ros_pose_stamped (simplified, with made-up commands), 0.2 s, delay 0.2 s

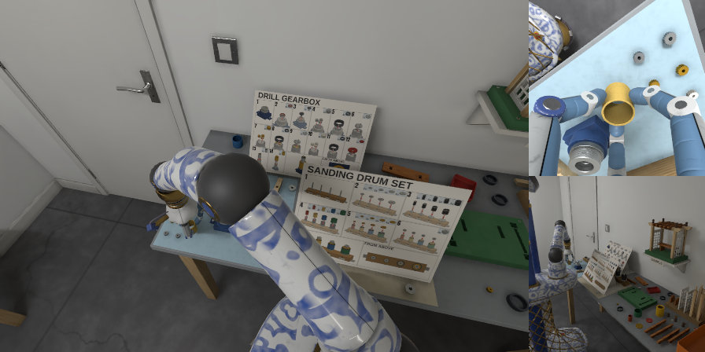R 338 473 56, 1 0 -100, 89 45 1, 29, tips 0 -21 146, 20 12 146, -20 11 146. Base. Camera 14 167 780, 61 13 -78, 20 -98 0
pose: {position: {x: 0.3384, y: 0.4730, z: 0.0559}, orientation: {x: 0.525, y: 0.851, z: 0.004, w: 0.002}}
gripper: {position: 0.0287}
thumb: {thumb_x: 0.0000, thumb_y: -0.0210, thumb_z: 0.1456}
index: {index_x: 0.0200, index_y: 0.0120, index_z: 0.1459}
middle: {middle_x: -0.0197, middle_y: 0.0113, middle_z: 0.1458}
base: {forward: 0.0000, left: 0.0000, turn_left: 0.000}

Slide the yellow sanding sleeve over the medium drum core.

pose: {position: {x: 0.3385, y: 0.4720, z: 0.1225}, orientation: {x: 0.525, y: 0.851, z: 0.003, w: 0.002}}
gripper: {position: 0.0141}
thumb: {thumb_x: 0.0000, thumb_y: -0.0066, thumb_z: 0.1388}
index: {index_x: 0.0005, index_y: 0.0010, index_z: 0.1362}
middle: {middle_x: -0.0003, middle_y: 0.0005, middle_z: 0.1362}
